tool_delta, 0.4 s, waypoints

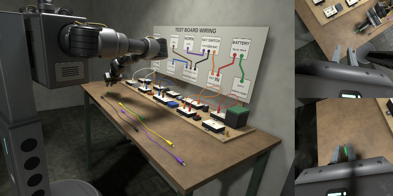R -241 353 1247, -37 72 59, 85 0 53, 20. L -413 142 1399, 52 85 -11, -20 0 -98, 21. Base. Camera 415, 2 33 94, 100 -6 0

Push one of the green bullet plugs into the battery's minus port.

R467499531 L500500499 B500500500
